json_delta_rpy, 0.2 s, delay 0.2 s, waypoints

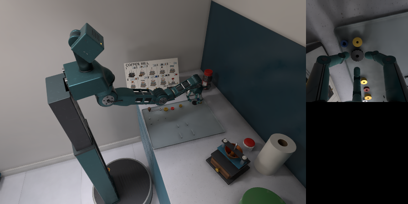R 709 23 43, 0 0 -100, -80 -60 0, 46, tips 0 -31 153, 27 16 152, -27 16 152. Base. Camera 1 -770 991, 30 67 -68, 89 -45 -4

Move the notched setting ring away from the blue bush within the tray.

{"arm": {"position": {"x": -0.1, "y": 0.0, "z": -1.6}, "rotation": {"roll": 0.1, "pitch": 0.0, "yaw": -0.1}, "grip": 0.32, "index": {"index_x": -0.6, "index_y": 0.0, "index_z": -0.3}, "middle": {"middle_x": 0.6, "middle_y": 0.1, "middle_z": -0.4}}, "base": {"forward": 0.1, "left": 0.0, "turn_left": 0.0}}
